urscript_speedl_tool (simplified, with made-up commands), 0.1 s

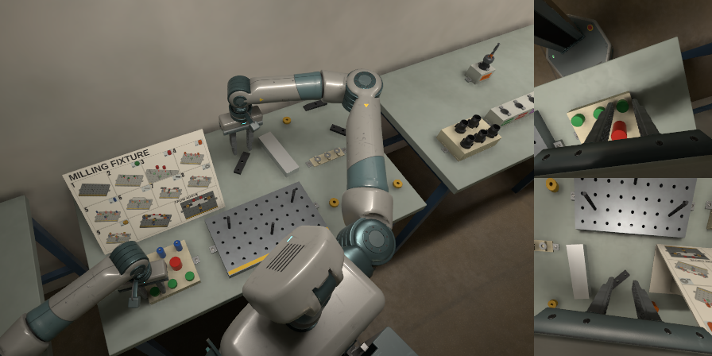R -49 978 763, 0 100 0, -93 0 -38, 42. L -296 1097 310, 0 100 0, -96 0 -27, 43. Base. Camera 1136, 3 83 55, 100 -4 0

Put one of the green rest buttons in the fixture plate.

right: speedl(in_tool([0.000, 0.000, 0.000, 0.00, 0.00, 0.00]), a=5)
right: rq_move(171)
left: speedl(in_tool([0.003, 0.003, 0.002, 0.00, 0.00, 0.00]), a=5)
left: rq_move(249)
set_base([0.000, 0.000, 0.00])
